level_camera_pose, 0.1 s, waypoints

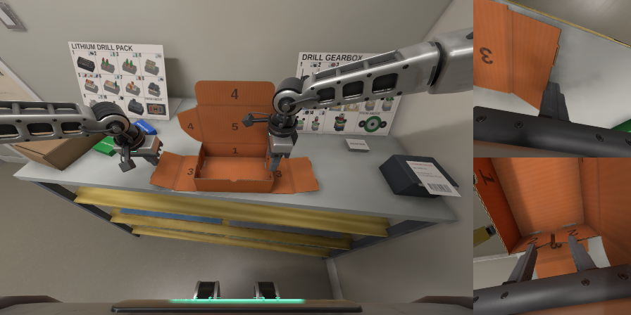R 110 379 311, 0 100 0, 3 0 100, 52. L -278 424 338, 4 98 18, -100 4 3, 0. Base. Head 0 50. Camera 1320, 0 76 64, 100 0 0
R527595328500600500503500600052 L430606334504598518400504503000 B500500500 E500500

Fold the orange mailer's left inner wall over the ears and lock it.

R528598327500600499503501600052 L439599335520592533402518509000 E500499
